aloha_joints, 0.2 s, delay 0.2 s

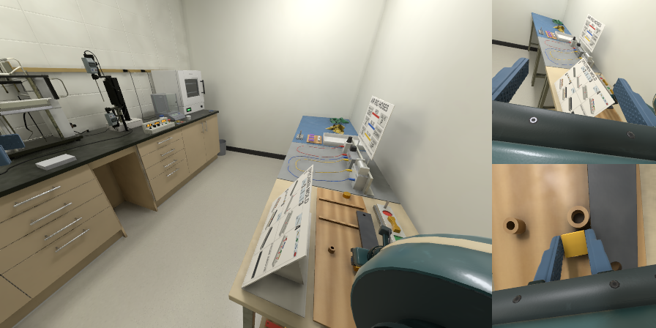R joints -47 25 42 124 -150 68 31, 216 -534 38, 35 -33 -88, -69 -72 0, 29. L joints 46 30 5 122 -83 79 -1, 412 139 518, 34 -94 -7, -93 -35 13, 110. Torso joints 493. Base. Camera 110 -42 598, 78 -40 -49, -46 -89 0
[0.809, 0.518, 0.092, 2.133, -1.443, 1.378, -0.014, 1.00, -0.824, 0.436, 0.726, 2.166, -2.616, 1.182, 0.547, 0.27, 0.493, 0.000, 0.000, 0.000]

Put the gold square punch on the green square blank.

[0.809, 0.517, 0.091, 2.133, -1.443, 1.378, -0.013, 1.00, -0.851, 0.490, 0.857, 2.218, -2.499, 1.279, 0.536, 0.21, 0.494, 0.000, 0.000, 0.000]
